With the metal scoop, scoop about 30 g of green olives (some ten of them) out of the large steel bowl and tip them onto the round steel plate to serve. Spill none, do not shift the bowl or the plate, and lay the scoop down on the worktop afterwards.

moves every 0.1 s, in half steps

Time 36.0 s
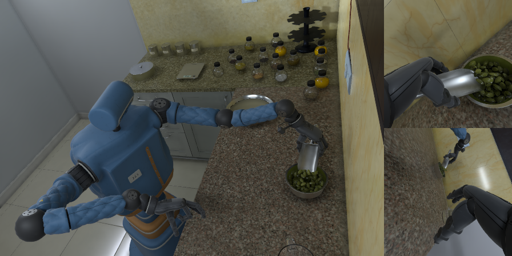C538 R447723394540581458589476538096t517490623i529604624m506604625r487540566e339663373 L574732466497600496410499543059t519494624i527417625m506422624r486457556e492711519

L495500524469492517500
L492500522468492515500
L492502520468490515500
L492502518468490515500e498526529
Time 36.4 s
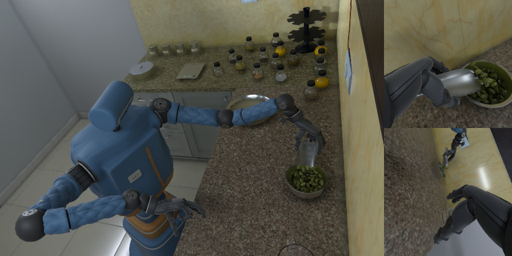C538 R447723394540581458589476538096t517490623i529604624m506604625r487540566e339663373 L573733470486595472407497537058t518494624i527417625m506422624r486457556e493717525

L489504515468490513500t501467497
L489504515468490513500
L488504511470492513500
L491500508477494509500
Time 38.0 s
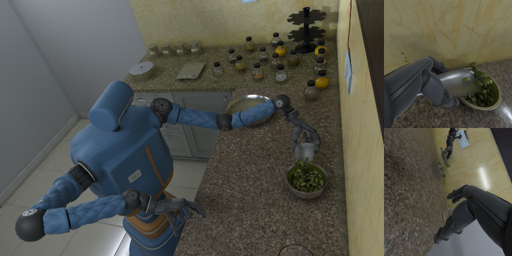C538 R447723394540581458589476538096t517490623i529604624m506604625r487540566e339663373 L570734472479580443405496530059t516494624i527417625m506422624r486457556e490727532

L496496501
hold
L497496503
L494496511
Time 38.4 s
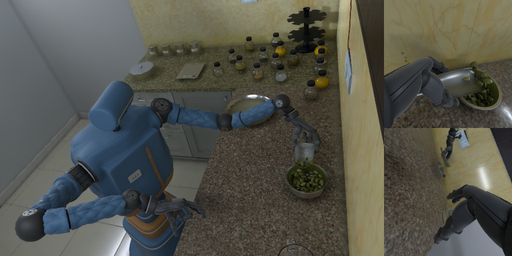C538 R447723394540581458589476538096t517490623i529604624m506604625r487540566e339663373 L570735472479580443405496530059t516494624i527417625m506422624r486457556e490727532

L493494526500502500500
L494494546500504500500
L494496567502506500500
L496496585502506498500
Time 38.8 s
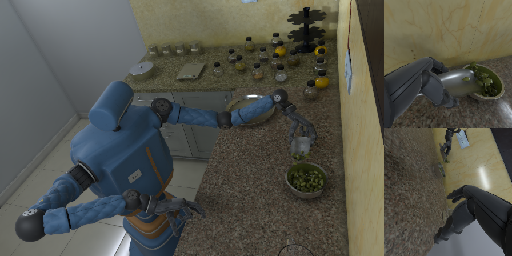C538 R447723394540581458589476538096t517490623i529604624m506604625r487540566e339663373 L569734484477580445406496533059t516494624i527417625m506422624r486457556e490729538

L496496597503508495500
L495496603505508493500
L494496606504506491500
L492496606505506493500
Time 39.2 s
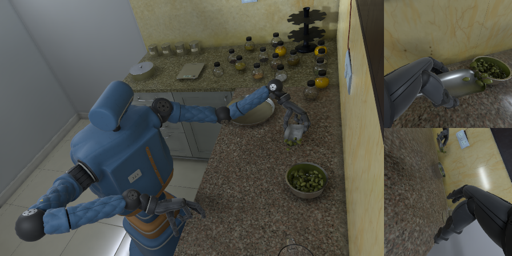C538 R447723395540581458589476538096t517490623i529604624m506604625r487540566e339663373 L569734506479583448407500537059t516494624i527417625m506422624r486457556e489730551

L492496604507504492500
L489498603507502494500t504467497
L485498603505502495500
L483496602505502495500
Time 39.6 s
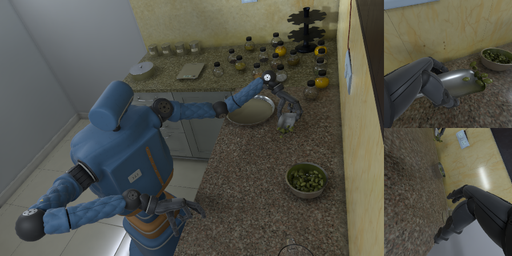C538 R447723395540581458589476538096t517490623i529604624m506604625r487540566e339663373 L567735527482585451408502539059t517494624i527417625m506422624r486457556e486730564

L481496602505500497500
L479496601507498496500
L475498602507496496500
L472498600506496499500
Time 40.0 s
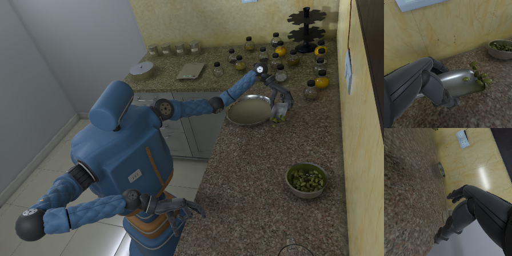C538 R447723395540581458589476538096t517490623i529604624m506604625r487540566e339663373 L562735552485588455407504537059t517494624i527417625m506422624r486457556e481730576

L470496600506496501500
L468496599506494501500
L466498597507492503500
L464498598507492503500
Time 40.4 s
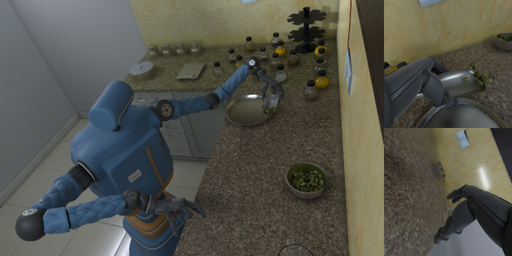C538 R447723395540581458589476538096t517490623i529604624m506604625r487540566e339663373 L556736574487590458406501533059t517494624i527417625m506422624r486457556e476729585

L462496598509492502500
L457498595509492504500
L457496585513492503500
L463490555522496497500
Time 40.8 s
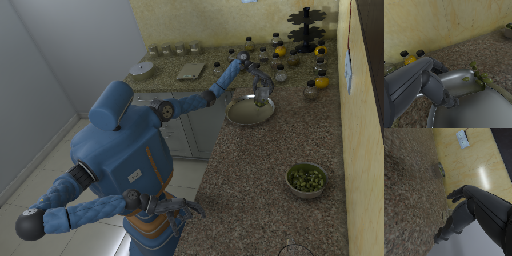C538 R447723395540581458589476538096t517490623i529604624m506604625r487540566e339663373 L548735594488593465404498527059t517494624i527417625m506422624r486457556e471727592

L470484523531502491500
L472484502534506489500
L472486494534506489500
L474488491534506487500
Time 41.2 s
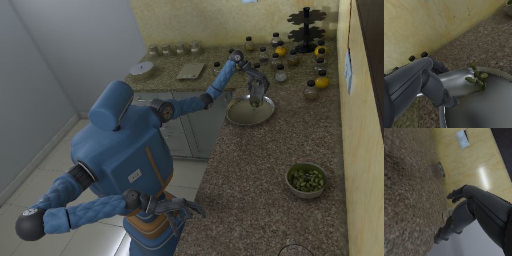C538 R447723395540581458589476538096t517490623i529604624m506604625r487540566e339663373 L543734595494599487405499530059t517494624i527417625m506422624r486457556e467732593

L473486489534506487500
L471488488534506487500
L469490488532506485500
L468492486532506485500
